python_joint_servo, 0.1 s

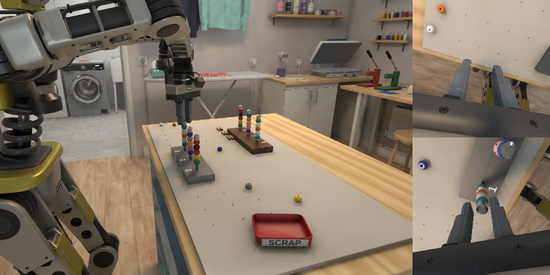R joints 106 -5 -114 79 -68 69 128, 416 84 957, 0 0 -100, -78 -62 0, 25. L joints 100 70 -94 111 -85 94 -129, 396 323 1017, -1 0 -100, 17 -98 0, 30. Torso joints 436. Base. Camera 285 -800 1213, 21 92 -33, 97 -23 0
right.servo_j([1.843, -0.095, -1.990, 1.373, -1.194, 1.210, 2.239])
right.gripper.move(0.025)
left.servo_j([1.737, 1.229, -1.644, 1.941, -1.484, 1.635, -2.254])
left.gripper.move(0.030)
torso.move(0.436)
base.move(0.000, 0.000, 0.000)

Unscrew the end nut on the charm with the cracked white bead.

right.servo_j([1.879, -0.112, -2.036, 1.373, -1.137, 1.173, 2.732])
